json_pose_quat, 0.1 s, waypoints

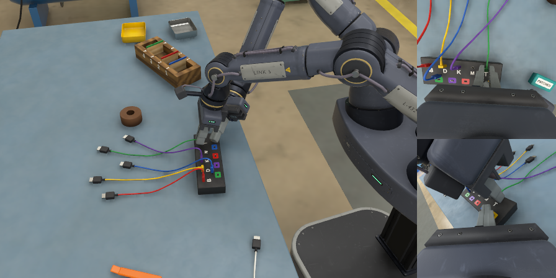R 530 -193 893, 63 65 -42, 56 -76 -33, 0. L 570 -197 900, 26 -6 -96, -25 -97 0, 10. Camera 811 616 1686, -23 -70 -68, -95 32 -1
{"right": {"position": [0.530, -0.193, 0.893], "rotation": [0.298, -0.822, -0.179, -0.451], "gripper": 0.000}, "left": {"position": [0.570, -0.197, 0.900], "rotation": [0.015, 0.983, -0.123, 0.133], "gripper": 0.010}}

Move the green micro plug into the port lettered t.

{"right": {"position": [0.529, -0.193, 0.877], "rotation": [0.293, -0.834, -0.176, -0.432]}, "left": {"position": [0.570, -0.197, 0.890], "rotation": [0.014, 0.984, -0.123, 0.129], "gripper": 0.000}}
